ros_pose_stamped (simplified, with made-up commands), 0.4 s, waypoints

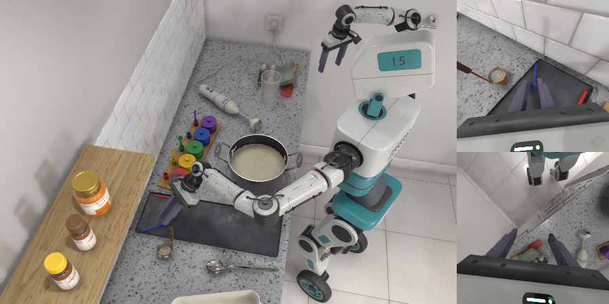R 372 -215 1194, 7 -2 -100, 32 95 0, 85. L 481 715 955, 18 68 -71, 97 -26 0, 25. Base. Camera -235 1132 2320, 42 -47 -77, -75 -66 -1
right_pose: {position: {x: 0.3720, y: -0.2153, z: 1.1939}, orientation: {x: 0.160, y: 0.986, z: -0.004, w: 0.037}}
right_gripper: {position: 0.0849}
left_pose: {position: {x: 0.4806, y: 0.7154, z: 0.9547}, orientation: {x: -0.733, y: -0.563, z: -0.304, w: 0.231}}
left_gripper: {position: 0.0254}
base: {forward: 0.0000, left: 0.0000, turn_left: 0.000}

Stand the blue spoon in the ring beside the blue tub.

right_pose: {position: {x: 0.3722, y: -0.2150, z: 1.1941}, orientation: {x: 0.160, y: 0.986, z: -0.004, w: 0.037}}
left_pose: {position: {x: 0.4932, y: 0.7448, z: 0.9498}, orientation: {x: -0.791, y: -0.466, z: -0.342, w: 0.199}}
left_gripper: {position: 0.0154}
base: {forward: -0.0001, left: 0.0000, turn_left: 0.000}
